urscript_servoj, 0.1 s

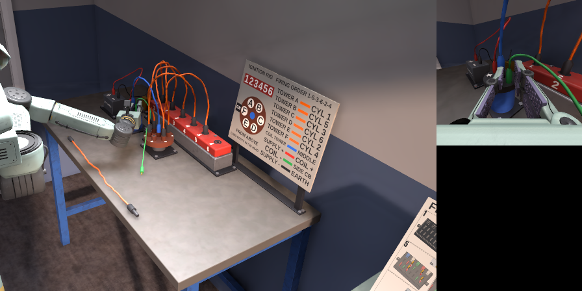R joints -87 100 109 113 2 -80 67, 735 457 116, 56 83 -1, 83 -56 2, 20. Torso joints 603. Base. Camera 126 -1114 909, 47 73 -50, 86 -51 7
servoj([-1.5240, 1.7380, 1.9099, 1.9689, 0.0313, -1.3956, 1.1696])
rq_move(213)
set_torso([0.603])
set_base([0.000, 0.000, 0.0000])

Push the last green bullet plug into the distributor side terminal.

servoj([-1.5361, 1.7488, 1.8987, 2.0131, 0.0209, -1.4248, 1.1761])
